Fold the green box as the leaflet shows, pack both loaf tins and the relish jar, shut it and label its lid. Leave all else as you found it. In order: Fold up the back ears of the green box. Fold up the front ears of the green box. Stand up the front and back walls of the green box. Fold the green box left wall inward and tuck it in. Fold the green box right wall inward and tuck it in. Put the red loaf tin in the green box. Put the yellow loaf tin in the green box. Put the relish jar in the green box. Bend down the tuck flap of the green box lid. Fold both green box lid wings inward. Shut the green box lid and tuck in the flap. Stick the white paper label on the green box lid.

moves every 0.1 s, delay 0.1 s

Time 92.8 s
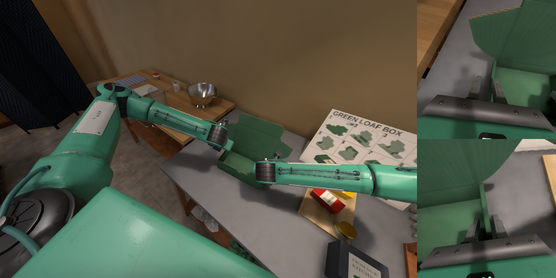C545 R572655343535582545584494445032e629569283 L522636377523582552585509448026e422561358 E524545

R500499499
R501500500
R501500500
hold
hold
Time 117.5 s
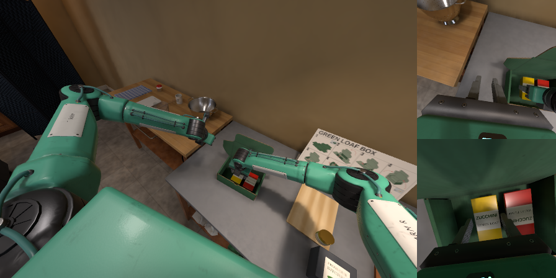C545 R546682360511598518585500447069e604591294 L501637386523582552585509448026e402559350 E524545

R508452474500498500500
R529471464500496500500e540478481
R545488458500495500503
R552495455499493500500
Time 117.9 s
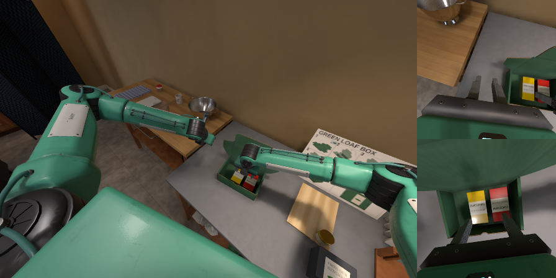C545 R553665349510598519587501450074e617581290 L501637386523582552585509448026e402559350 E524545

R552498455499492500500e547491458
R551498456500492500500e545486455
R551497455500492500500
R550497456499491499500
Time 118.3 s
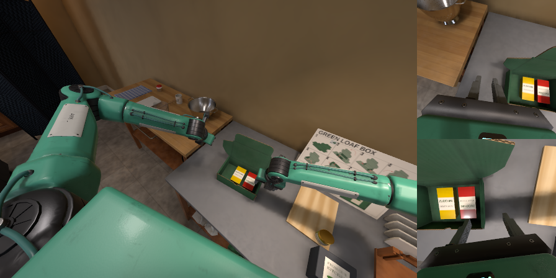C545 R574664331508598520592501460074e637575273 L501637386523582552585509448026e401559351 E524545

R551497455499491499504e535487444
R551498455500492500500e531487440
R551497456500492500500e527487437
R551497456499492500500e522486436
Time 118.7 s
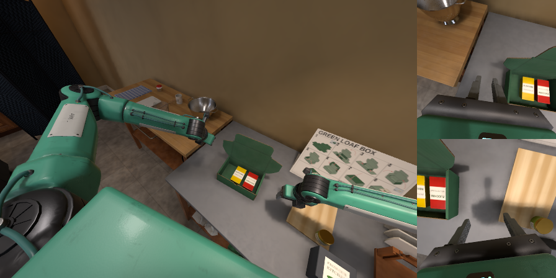C545 R595663313506598521596501472078e652570249 L501637386523582552585509448026e401559351 E524545

R551497456499492500500e517486434
R550497457500492500500e512488431
R550498456500493500503e506491432
R549497456500494500500e501492432
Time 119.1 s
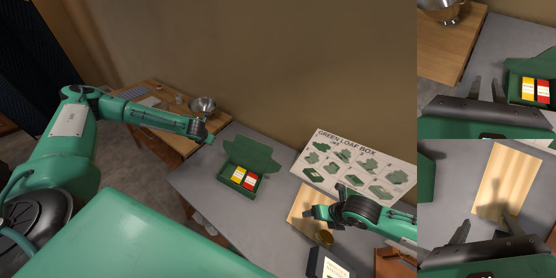C545 R616662295503598521599501484079e660565220 L501637387523582552585509448026e401559351 E524545

R538497466500496500500e498494449
R519498482500498499500
R504499496
hold
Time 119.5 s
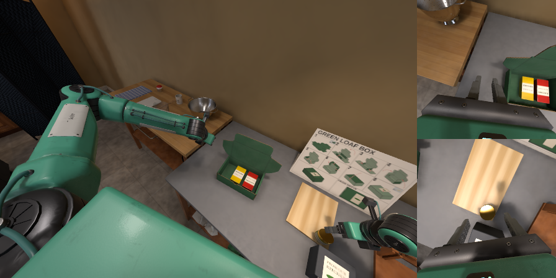C545 R628661284502598522599501489081e659562199 L501636387523582552585510448026e401559352 E524545

hold
hold
hold
R499499499
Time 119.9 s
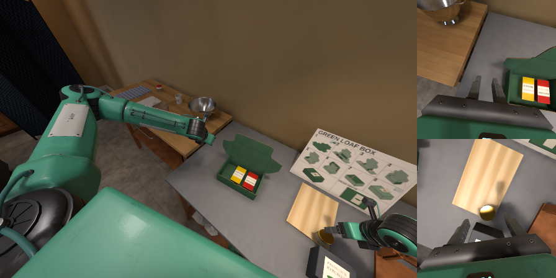C545 R629661284502598521599500488081e660562198 L501637387523582552585509448026e401559351 E524545

hold
E492502
E469508
E436516
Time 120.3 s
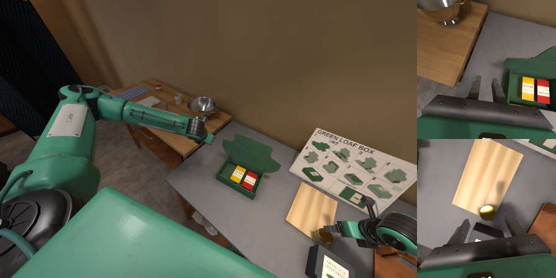C545 R628661286502598521599500490081e660562201 L499636387522582553586509449026e400559350 E523545

E403525
E379531
E372533
E381531
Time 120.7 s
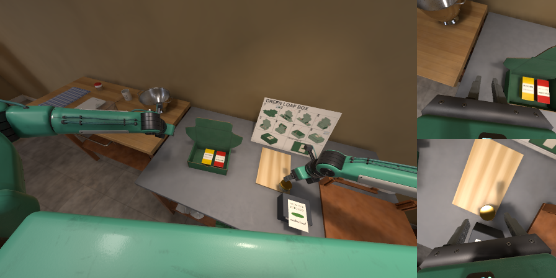C551 R598660332494598520596500529081e660560265 L440635375500582557599509486026e362557303 E501551

E407524
E443515
hold
hold
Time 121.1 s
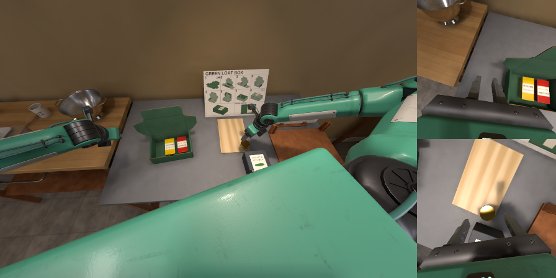C556 R555658362487598517578500562081e637559323 L392633343479582553597509524026e347556247 E479557

hold
hold
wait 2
R500522499
R499544499
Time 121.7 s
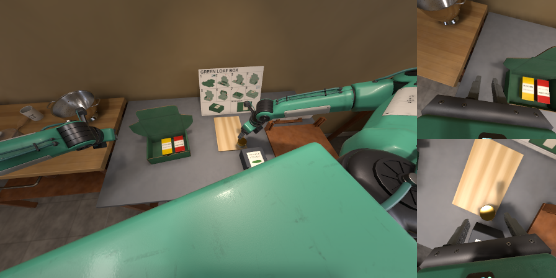C557 R552658363486598516577500564081e636558326 L390633341478582553596509526026e347556244 E478557

R499549498
R499539499
R499530500
R499524499e490516507
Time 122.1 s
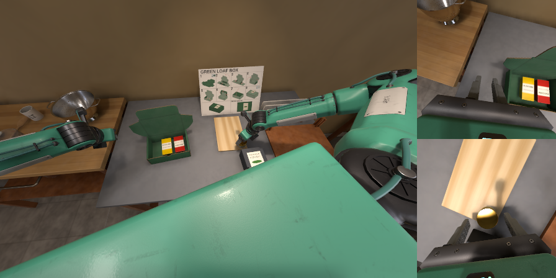C557 R552676362487598516577500564081e629565332 L390633341478582552596509526026e347556244 E478557

R500513499
hold
hold
R500499499500500500497
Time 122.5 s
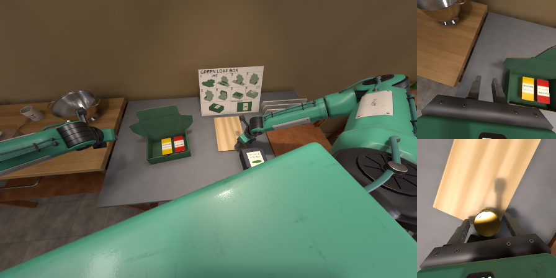C557 R552683363486598516577500564081e627569334 L390633341478582553596509526026e347556244 E478557

hold
R500499499500500500497
hold
R500499499500500500497
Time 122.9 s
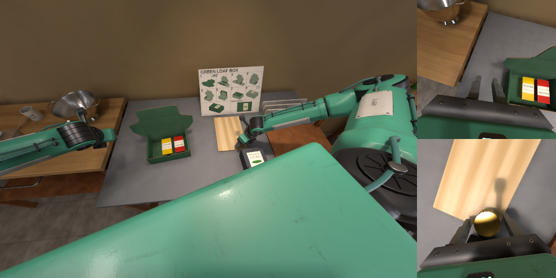C557 R552683363486598516577500564075e627569334 L390633341478582553596509526026e347556244 E478557

hold
R500499499500500500497
hold
R500499499500500500497
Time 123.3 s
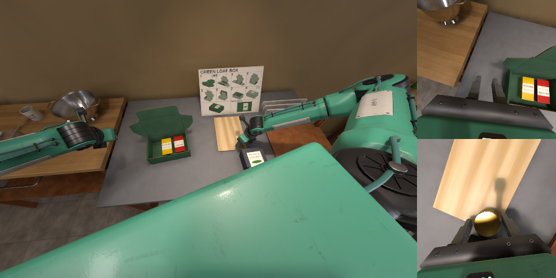C557 R552683363486598516577500564069e627569334 L390633341478582553596509526026e347556244 E478557

hold
R500500499500500500497
hold
R500499499500500500497
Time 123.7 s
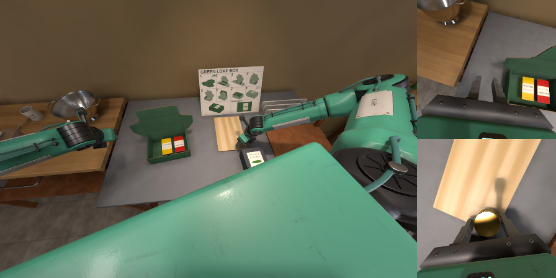C557 R552683363486598516577500564063e627569334 L390633341478582553596509526026e347556244 E478557

hold
R500499499501500500497
hold
R500499498500500500497
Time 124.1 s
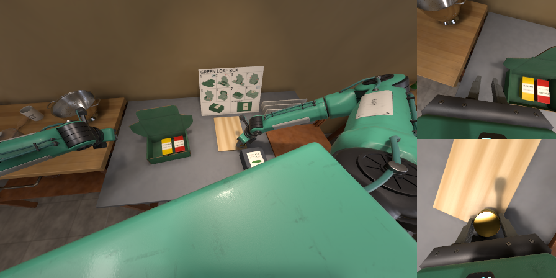C557 R552683363486598516577500564057e627569334 L390633341478582553596509526026e347556244 E478557

hold
R500499499500500500497
hold
hold
R500499499500500500497
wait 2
R499479499
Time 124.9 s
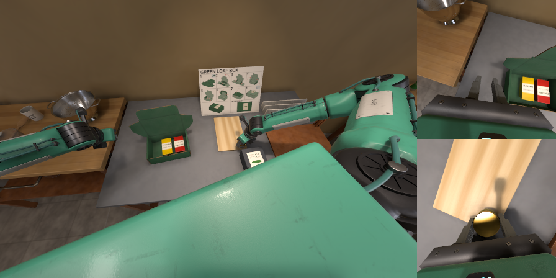C557 R552683363486598516577500564054e627569334 L390633341478582553596509526026e347556244 E478557

R495461498500499500500
R477458494500497500500
R457469489500495500500e480495520
R441480487500492500500
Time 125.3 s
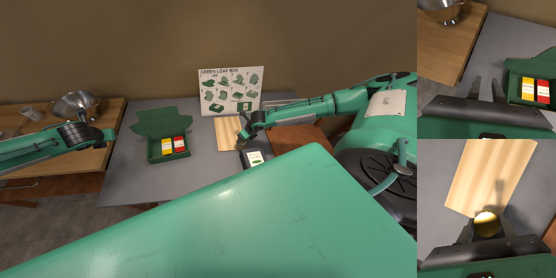C557 R548672362486598516576500565054e629565332 L390633341478582553596509526026e346556244 E478557

R435487488500489500500
R434490486500488500500
R435490485500488500500e445505534
R436490485500487500500e443503531
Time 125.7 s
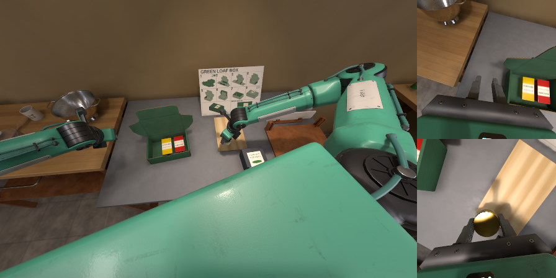C557 R523665357484598514566500575054e613567345 L390633341478582552596509526026e347556244 E478557

R435489486500487500500e441503527
R435490485500487501500e438502523
R435490485500487501500
R436490486500487501500
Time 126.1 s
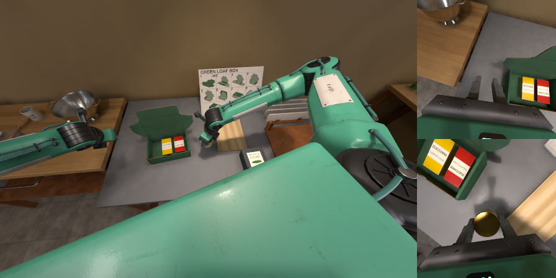C557 R496662351482598510551500586054e588568357 L390633341478582553596509526026e347556244 E478557

R435489486500488500500e435502510
R436490486500488500500e435501506
R435489486500487501500e437499502
R436490485500487501500e439500498
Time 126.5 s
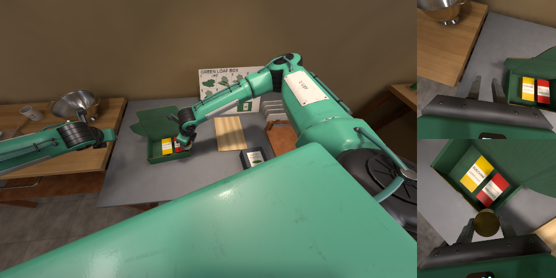C557 R469658346481598507534500594054e563569362 L390633341478582553596509526026e347556244 E478557

R437489486501488501500e440501494
R437490486501490501500e440503490
R441490487500492501500e444503487
R463493491
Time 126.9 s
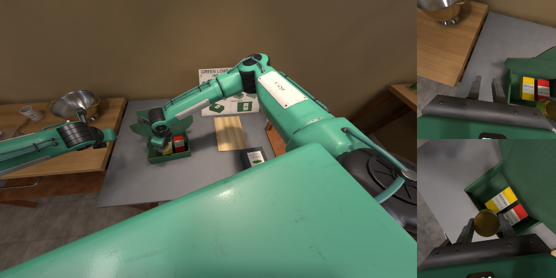C557 R441654340479598504518500598054e537568359 L390633341478582553596509526026e347556244 E478557

hold
hold
hold
hold
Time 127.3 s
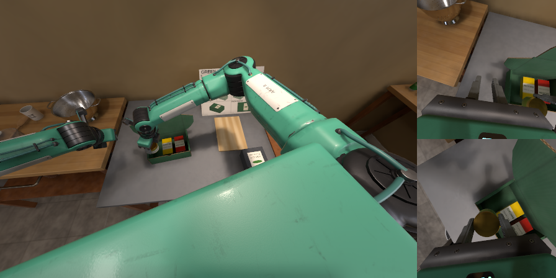C557 R432653338479598503514500599054e529569357 L390633341478582553596509526026e348556244 E478557

hold
hold
R502499500
R503499500500499500500
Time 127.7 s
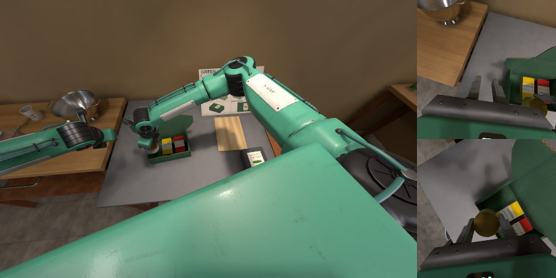C557 R432653338479598503514500599054e529569357 L390633341478582553596509526026e348556244 E478557

hold
hold
hold
R496514514
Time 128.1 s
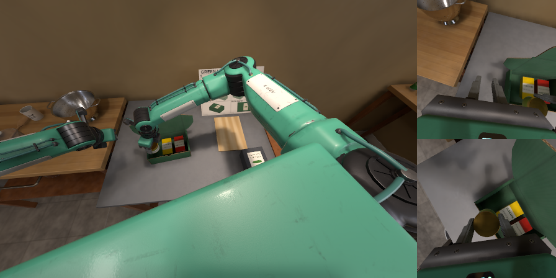C557 R432653338479598502513501599054e529569357 L390633341478582553596509526026e347556244 E478557

R491529527
R491539526
R492539516
R495539506e487524489
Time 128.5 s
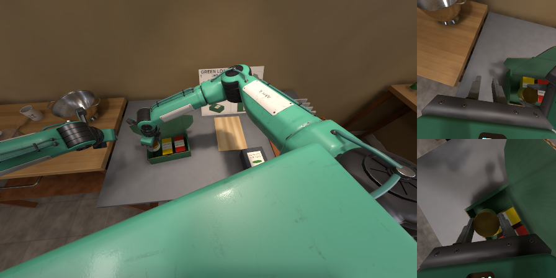C557 R429663346479598502513501599054e527576355 L390633341478582553596509526026e348556244 E478557

R496534500e487520489
R498528498
R498522499
R499520499
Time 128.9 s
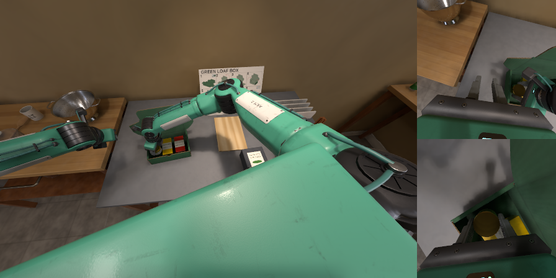C557 R427679348479598502513501599054e522585351 L390633341478582553596509526026e348556244 E478557

R499517499
R500510499
hold
hold
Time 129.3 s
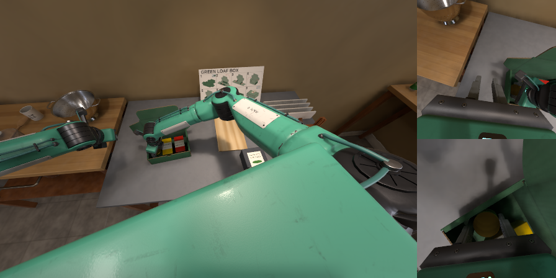C557 R426686348479598502513501599055e520590348 L390633341478582553596509526026e348556244 E478557

hold
R502500499500501500513
hold
hold
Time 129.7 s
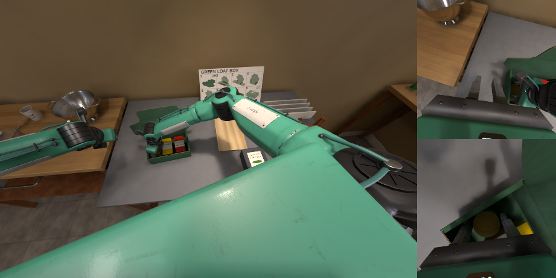C557 R426686348479598502514501599067e520590348 L390633341478582553596509526026e348556244 E478557

hold
R501496499 L502499500500502500504
R503480499 L503500507500509499500
R505461499e508476512 L504501514500517499505
R507446496501499500500e511464516 L505501515500521498500
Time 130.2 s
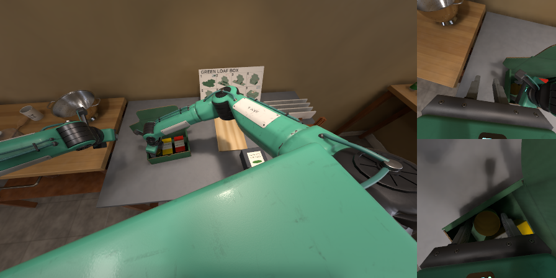C557 R426683347479598502514501599067e521589349 L391634342481582554597509520030e348556244 E478557

R508440493503499500503e509461515 L506501514500522498503e501492502
R512445495513498498500e505478509 L505501512500521498500e501491504
R517452498524496497500e498455507 L506500512500522498504e502491507
R520461500531495497500 L506501511500522498500e503493508
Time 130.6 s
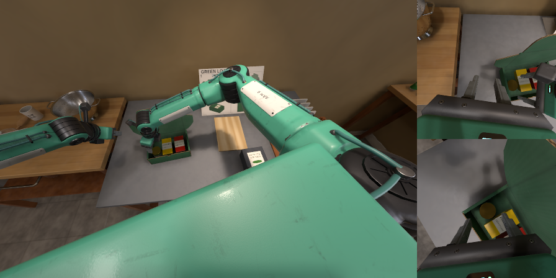C557 R429660346480597510513492599070e526574355 L392634348500583556599506490037e348552244 E478557

R518463503534494496503 L505501511501521498504e504493511
R517467502535494496500 L505502510500521498500e504499512
R517464503535494496500 L505499512501522498504e504504512
R518465502535495496500 L506501511501522498500
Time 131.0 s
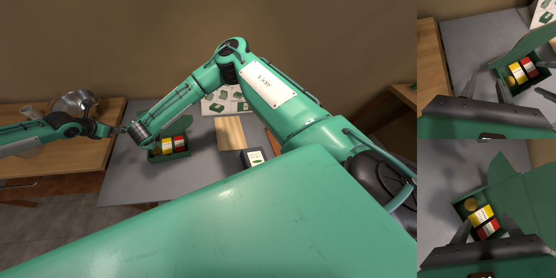C557 R436645347481584551504448585073e520555355 L394635353520582553592503460045e349550247 E478557

R517463501534495496500 L506501510500522498503
R518458499535494496500 L506501512500522498500
R518458498533495496503 L506501512501521498500
R513472498521497498500 L505500508501513498500
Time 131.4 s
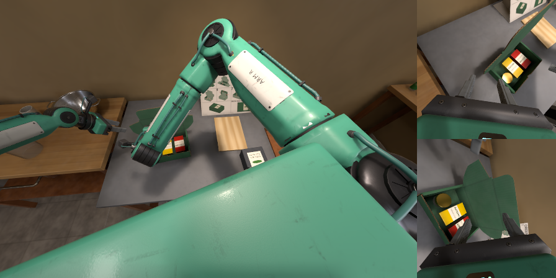C557 R443629348479551584494414551073e510544349 L395636358538582544575501434052e350557251 E478557

R506489499
L502499499500501501500
L502499499
R501499499501500500500 L501499499500500500500
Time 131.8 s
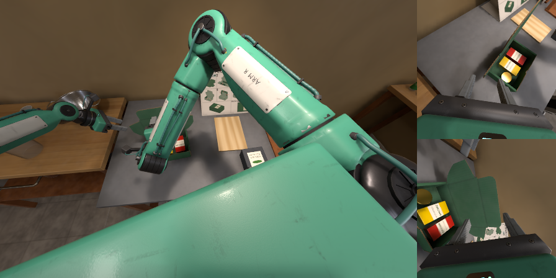C557 R446622347477535591492406534076e506540346 L396637361544581539567500425052e351561254 E478557

R501499499
R501500499500500500500 L501499499
hold
hold
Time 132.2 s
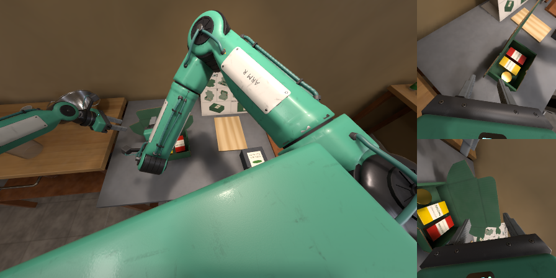C557 R446623347477534591492406533076e506540346 L396637361544581539567500425052e351561254 E478557

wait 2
R502499499
L502499500
hold
R502499500
L502498499500500501500
hold
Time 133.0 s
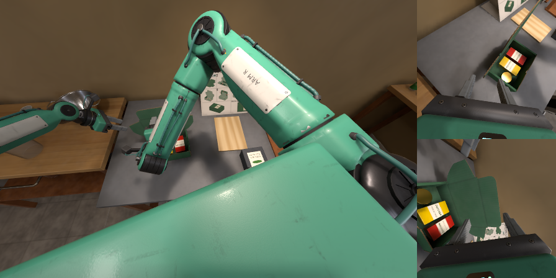C557 R446623347477534591492406533076e506540346 L396637361544581539567500425052e351561254 E478557

R499501512501500500500e502498501
R493505534502500500500e505500503
R489508552503500501500e517510512
R488509559503500501500e527526519
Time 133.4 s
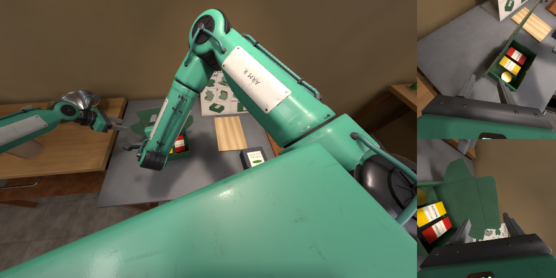C557 R444624354477533591492406532076e507540347 L396637361544581539567500425052e351561254 E478557

R491512549503500501500e527535518
R496516530503499501500e519538512
R499516509503499501500e508532505 Le501501502
R501509496504500501500e500522500
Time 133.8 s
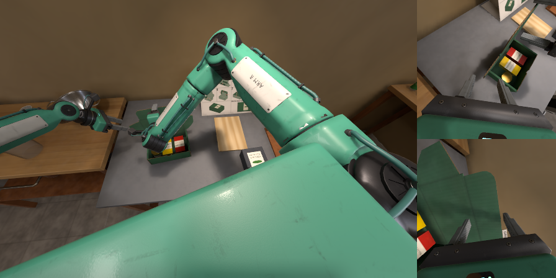C557 R440629373477529593493404528076e516552352 L396637360544581539567500425052e351561253 E478557

R503507489507500502500e492515496
R503509487510499502500e489519494
R504512486512499502500e492530494
R505516483511500502500e496539494
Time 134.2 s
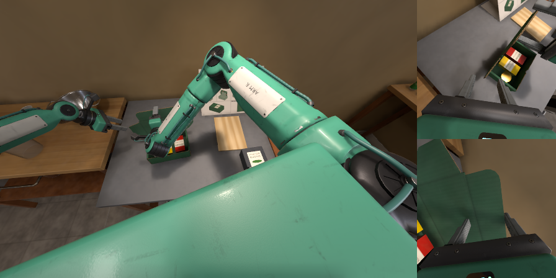C557 R440630372476517596496401516079e513559353 L396636361544581539567500425052e351560255 E478557

R505523482511500502500e500547493
R505531483509499502500e503553491
R504537487506499501500e507555490
R503531492505500501500e511549490
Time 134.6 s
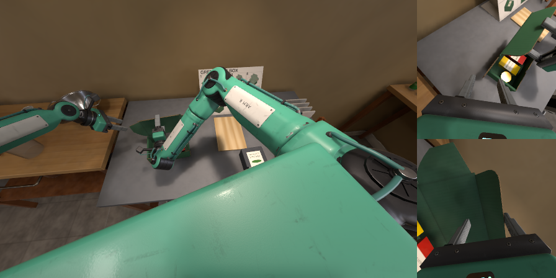C556 R442637365475497597501400497077e512577350 L395637361544581539567500425052e351561256 E478557

R503528492501500500500e514542491 L502498499
R504524492494500498500e517532495
R503521496488500497500e520523499
R501520502486500497500e519515501
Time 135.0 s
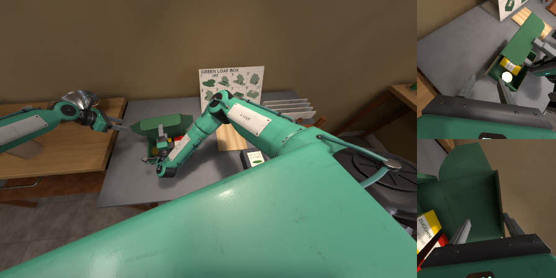C557 R443648361476495597501400495077e519593346 L396637361544581539567500425052e351560254 E478557

R500518507485500497500
R499514511485500497500
R499509509488500498500
R500504505
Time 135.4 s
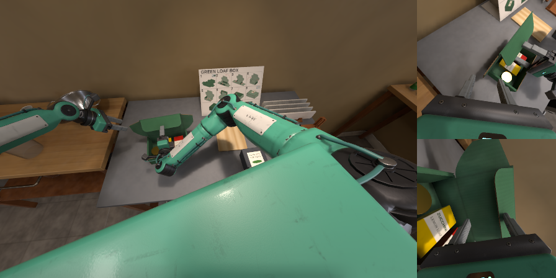C557 R442655363476515596496401515077e525597347 L396637361544581539567500425052e351561254 E478557

hold
R501500499499500500500
hold
R504491490
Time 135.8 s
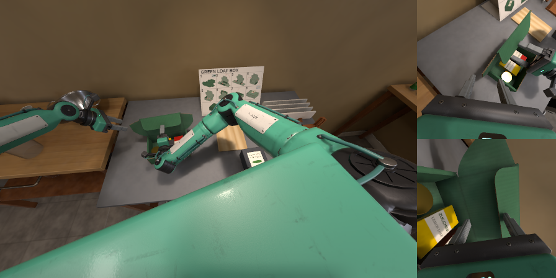C557 R442657365476520595495402520077e526596348 L396637361544581539567500425052e351561254 E478557

R508476472e499491504
R513464459499500500500e499488505
R517459455e500488505
R528465469495500502497e516489510
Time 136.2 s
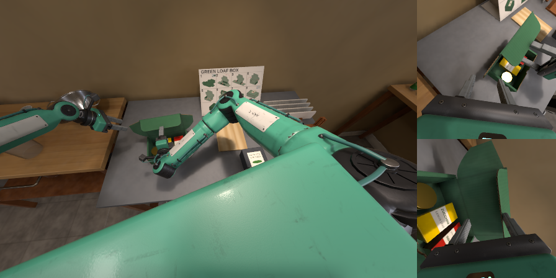C557 R445648355476521595495402521076e526593349 L396637361544581539566500425052e351560254 E478557

R541475495489500505500e544486519
R550484518481500508496e570481524
R551489529474500511500e587477521
R545491533471500513495e593475513
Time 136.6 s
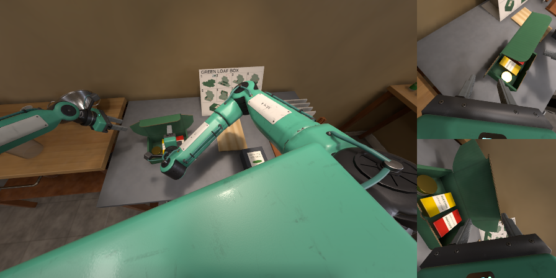C557 R459638351474535590500407536069e543588356 L396637361544581539567500425052e352561254 E478557

R537492533470500513500e590473504
R529494531469499513496e580475495
R523496529469499514500e570476490
R518498528469499514496
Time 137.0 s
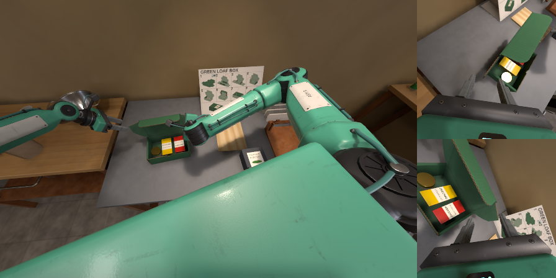C557 R474635365464564568515432572060e578577358 L396637361544581539567500425052e351561254 E478557

R514500526469499514500
R511503521470499513496
R509506518470499513500
R507505513476499511500
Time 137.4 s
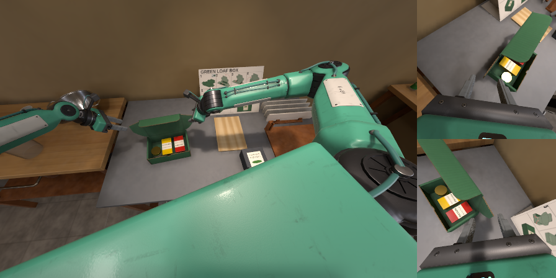C557 R481636376450579535523474594052e598569353 L396637361544581539567500425052e351561254 E478557

R504502506487500506500
R501500500496500502500
hold
hold
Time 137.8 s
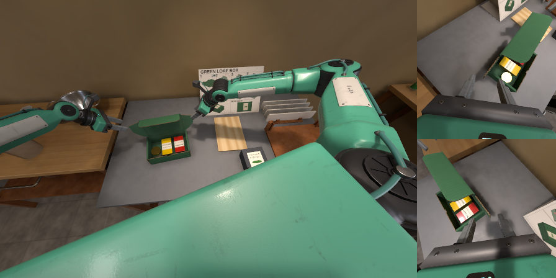C557 R483637379442580517524497597052e602568351 L396637361544581539567500425052e351560254 E478557

hold
hold
R499500498
hold
hold
